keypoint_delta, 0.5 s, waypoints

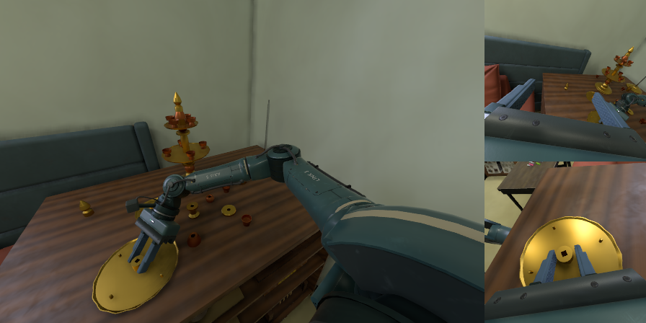R -264 422 239, -40 69 -61, -83 0 55, 36. L -519 103 53, -22 29 93, 97 0 23, 110. Base. Head -39 29. Camera 440, 0 48 88, 100 0 0

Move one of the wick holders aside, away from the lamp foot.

R530461513486500503484500520 L500500500 B500500500 E499500
